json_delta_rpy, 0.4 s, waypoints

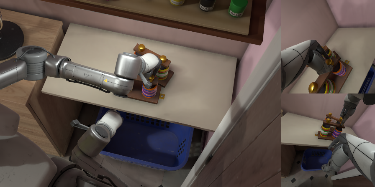R 385 -83 102, 6 25 -97, 98 -21 0, 44, tips 12 9 134, 16 92 135, 7 47 80, -11 43 71. L 625 -155 148, 2 -1 -100, -97 26 -2, 10, tips 15 -31 134, 16 -67 135, 7 -47 78, -11 -44 69. Base. Camera 13 -385 1287, 41 18 -89, 44 -90 2

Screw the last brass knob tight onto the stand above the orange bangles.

{"right": {"position": {"x": 0.0, "y": 0.5, "z": 0.2}, "rotation": {"roll": -0.2, "pitch": 0.0, "yaw": 0.0}, "thumb": {"thumb_x": -0.3, "thumb_y": 0.3, "thumb_z": 0.0}, "index": {"index_x": 0.1, "index_y": -1.1, "index_z": 0.0}, "middle": {"middle_x": 0.0, "middle_y": 0.0, "middle_z": 0.1}, "ring": {"ring_x": 0.0, "ring_y": -0.1, "ring_z": -0.3}}, "left": {"position": {"x": -0.3, "y": 0.5, "z": 0.8}, "rotation": {"roll": 0.2, "pitch": 0.0, "yaw": -17.3}, "grip": 0.00, "thumb": {"thumb_x": 5.1, "thumb_y": -44.0, "thumb_z": -21.1}, "index": {"index_x": 9.1, "index_y": 42.2, "index_z": -24.1}, "middle": {"middle_x": 0.0, "middle_y": 0.0, "middle_z": -4.2}, "ring": {"ring_x": 0.0, "ring_y": 0.0, "ring_z": -4.8}}, "base": {"forward": 0.0, "left": 0.1, "turn_left": 0.0}}
